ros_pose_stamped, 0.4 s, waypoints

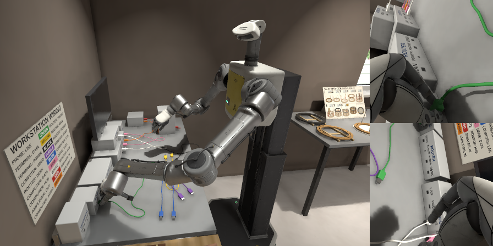R 512 -217 167, 32 -38 -87, 76 65 0, 18, tips 15 26 134, 17 75 135, 7 47 80, -11 44 71. L 780 218 37, 54 0 -84, 0 100 0, 3, tips 16 -38 133, 17 -65 135, 7 -49 68, -11 -47 60. Base. Camera 509 990 776, -13 -90 -42, -99 13 1
right_pose: {position: {x: 0.5120, y: -0.2166, z: 0.1673}, orientation: {x: 0.405, y: 0.877, z: -0.108, w: 0.234}}
right_gripper: {position: 0.0184}
right_thumb: {thumb_x: 0.0145, thumb_y: 0.0262, thumb_z: 0.1343}
right_index: {index_x: 0.0168, index_y: 0.0751, index_z: 0.1349}
right_middle: {middle_x: 0.0069, middle_y: 0.0466, middle_z: 0.0798}
right_ring: {ring_x: -0.0110, ring_y: 0.0436, ring_z: 0.0711}
left_pose: {position: {x: 0.7804, y: 0.2176, z: 0.0374}, orientation: {x: -0.002, y: 0.959, z: 0.000, w: 0.283}}
left_gripper: {position: 0.0033}
left_thumb: {thumb_x: 0.0165, thumb_y: -0.0376, thumb_z: 0.1333}
left_index: {index_x: 0.0170, index_y: -0.0655, index_z: 0.1354}
left_middle: {middle_x: 0.0072, middle_y: -0.0486, middle_z: 0.0680}
left_ring: {ring_x: -0.0108, ring_y: -0.0466, ring_z: 0.0603}
base: {forward: 0.0000, left: 0.0000, turn_left: 0.000}

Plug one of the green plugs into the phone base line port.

right_pose: {position: {x: 0.5137, y: -0.2167, z: 0.1663}, orientation: {x: 0.405, y: 0.877, z: -0.108, w: 0.234}}
right_gripper: {position: 0.0187}
right_thumb: {thumb_x: 0.0147, thumb_y: 0.0256, thumb_z: 0.1339}
right_index: {index_x: 0.0169, index_y: 0.0753, index_z: 0.1351}
right_middle: {middle_x: 0.0069, middle_y: 0.0467, middle_z: 0.0800}
right_ring: {ring_x: -0.0110, ring_y: 0.0434, ring_z: 0.0705}
left_pose: {position: {x: 0.7844, y: 0.2179, z: 0.0378}, orientation: {x: -0.003, y: 0.958, z: 0.001, w: 0.285}}
left_gripper: {position: 0.0000}
left_thumb: {thumb_x: 0.0215, thumb_y: -0.0774, thumb_z: 0.1123}
left_index: {index_x: 0.0258, index_y: -0.0238, index_z: 0.1118}
left_middle: {middle_x: 0.0071, middle_y: -0.0483, middle_z: 0.0678}
